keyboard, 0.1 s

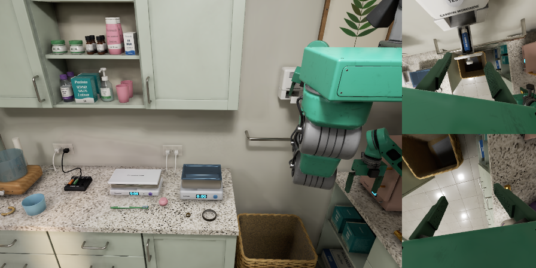R 692 687 871, 0 100 0, 100 0 -3, 104. L 458 352 1130, 3 88 47, 89 19 -42, 72. Base. Camera 1668, 0 44 90, 100 0 0

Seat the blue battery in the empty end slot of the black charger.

L> w2 k1 e3 j2 z6
